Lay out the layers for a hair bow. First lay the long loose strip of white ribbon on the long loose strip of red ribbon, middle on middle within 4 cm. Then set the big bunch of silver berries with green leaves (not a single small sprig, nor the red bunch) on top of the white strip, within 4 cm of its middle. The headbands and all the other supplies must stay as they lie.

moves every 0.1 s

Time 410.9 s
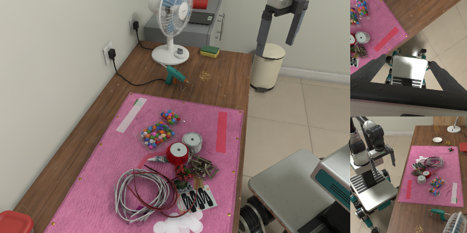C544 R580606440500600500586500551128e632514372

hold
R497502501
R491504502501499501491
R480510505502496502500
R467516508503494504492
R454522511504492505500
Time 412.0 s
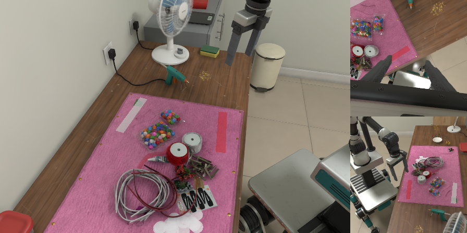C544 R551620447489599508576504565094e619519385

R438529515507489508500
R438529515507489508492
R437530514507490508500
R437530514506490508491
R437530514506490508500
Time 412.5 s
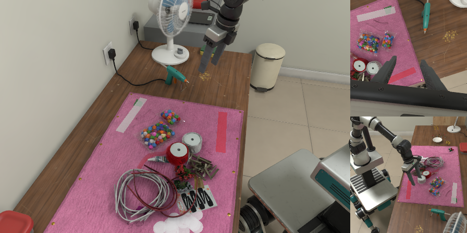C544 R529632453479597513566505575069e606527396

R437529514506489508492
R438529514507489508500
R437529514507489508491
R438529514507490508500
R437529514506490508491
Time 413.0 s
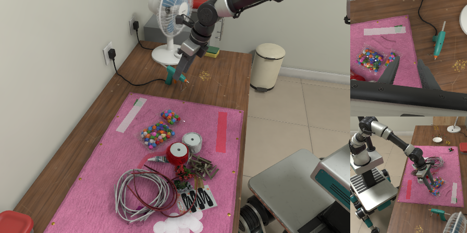C544 R500645459465592517552504585052e592541405

R438529514506490508500
R438530515507489508493
R440532513507489508500
R444535512506490507500
R452538511505493506500
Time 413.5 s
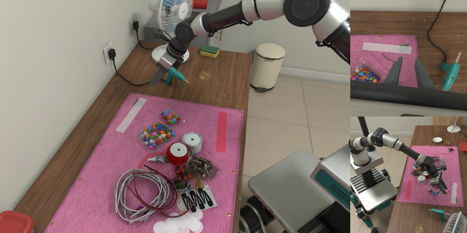C544 R475658464454587518539501592036e579562412

R459542510
R467545508
R474547507
R481542505
R486532504
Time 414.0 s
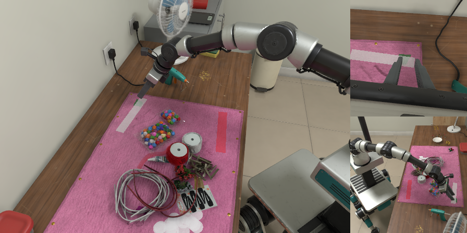C544 R462676467451585518536500593036e570587413

R491519503
R495509501
hold
hold
hold
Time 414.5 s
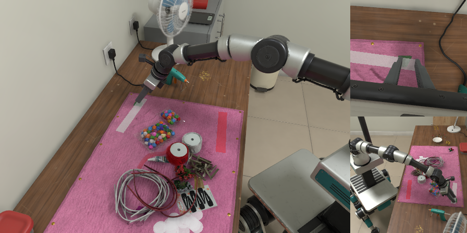C544 R459681467450585519536500593036e568594412

R499501501
R498503500500499500500
R497505500
R497507499
R498507500
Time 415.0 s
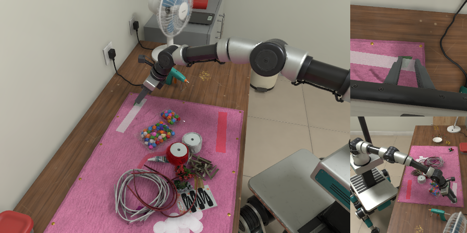C544 R459682467450585518535500594036e567597412

R499506500
R500505500
R500507500
R500508500
R500507500
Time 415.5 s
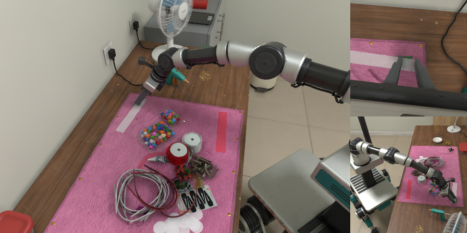C544 R458684468450585519535500594036e567599412

R500500500
hold
hold
hold
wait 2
R500500500500500500490
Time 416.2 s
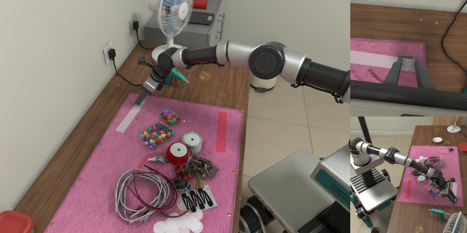C544 R458684468450585519535500594036e567599412

R500500500500500500490
R500500500500500500490
R500500500500500500490
R500500500500500500490
R500500500500500500492
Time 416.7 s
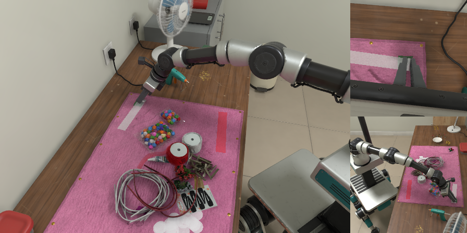C544 R458684467450585518535500594008e567599412

R500500500500500500495
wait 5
R500496499
R500490498
R499478496
R498467493
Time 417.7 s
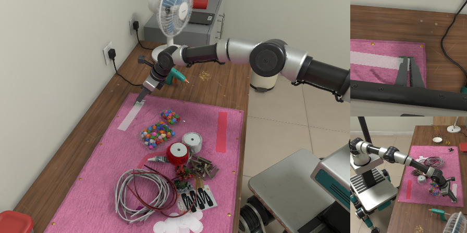C544 R458682467450585518535500594007e567596412

R494455485
R491448475
R488443468
R487441464
R488440464
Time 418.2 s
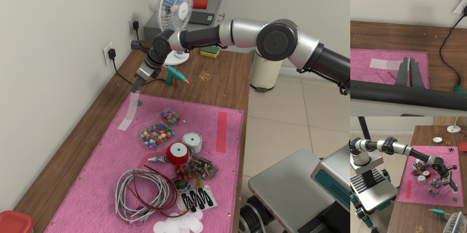C544 R455663459450585519535500594007e567579407

R487439464
R489437466
R492436469
R498435471
R506439472
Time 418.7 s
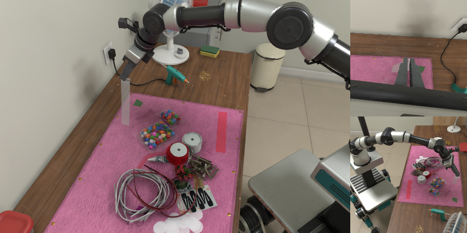C544 R451634444450585519535500594007e568566398

R519452470500499500500
R533467469500498500500
R544483468500497500500
R550493468499497500500
R552499468499496499500
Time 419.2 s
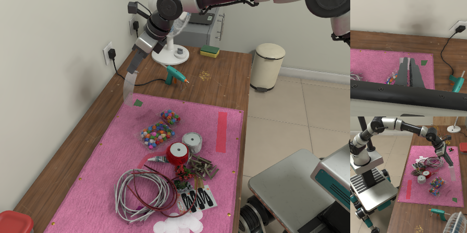C544 R461621433449584518533500594007e581542391

R552500468
R553501469500496499500
R552501468
R552501469500497499500
R552500469499497499500
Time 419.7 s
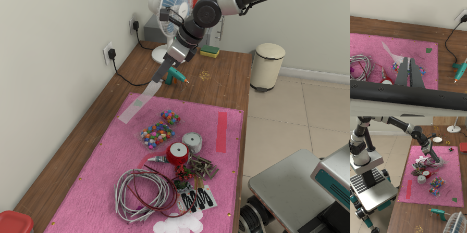C544 R485621418448584515528500596007e599526384

R552500469499496499500
R552500469
R552501469500497499500
R552501469500497499500
R552501468500496499500
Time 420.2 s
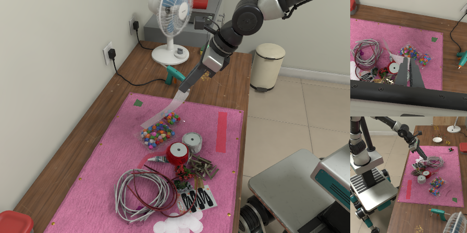C544 R506621405448584513524500597007e617517375

R552500469
R552500469500496499500
R551500469
R547501472499497499500
R541501475499497499500
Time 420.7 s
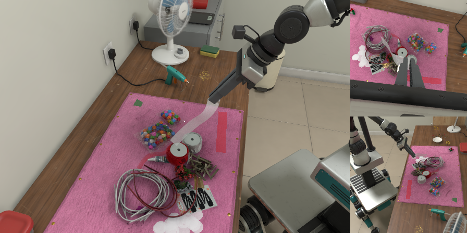C544 R525621394447584511520500598007e634512361

R530501482
R521500487
R511500493
hold
hold
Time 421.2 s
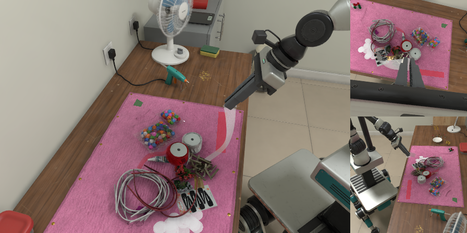C544 R536621387448585509518500598007e642512354

hold
hold
hold
hold
hold
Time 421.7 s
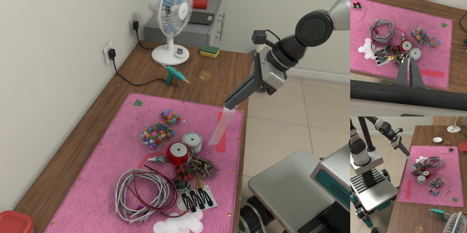C544 R536621387448585509517500598007e642512354

hold
hold
hold
hold
hold
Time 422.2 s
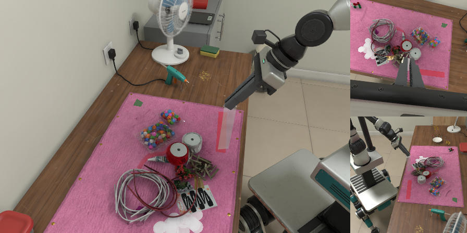C544 R536621387448585509517500598007e642512354

hold
hold
hold
hold
hold
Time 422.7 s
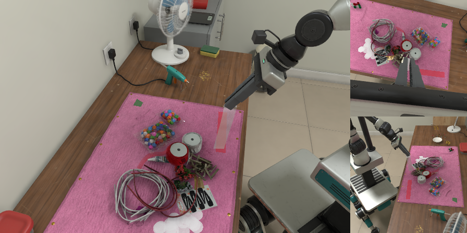C544 R536621387448585509517500598007e642512354

hold
hold
hold
hold
hold
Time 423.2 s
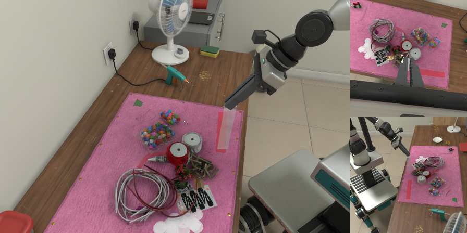C544 R536621387448585509517500598007e642512354

hold
hold
R501505503
R501512507
R502523512
R503531517
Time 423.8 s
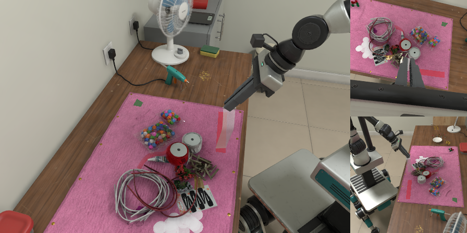C544 R536625390448585509517500598007e640512356

R504537520
R504538524
R506536528
R507531533
R507528537
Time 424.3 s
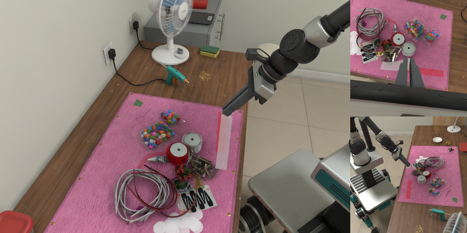C544 R538639399448585509517501598007e629513367

R507527539
R507530540
R507534541
R507538540
R507541539
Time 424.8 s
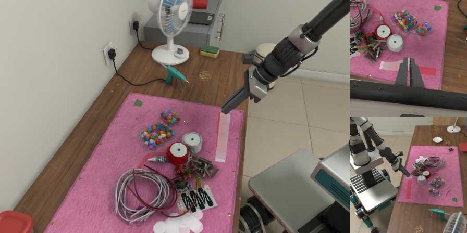C544 R541654417448585508517501598007e621518386

R506542538
R506543537
R506544538
R507543536
R506540533
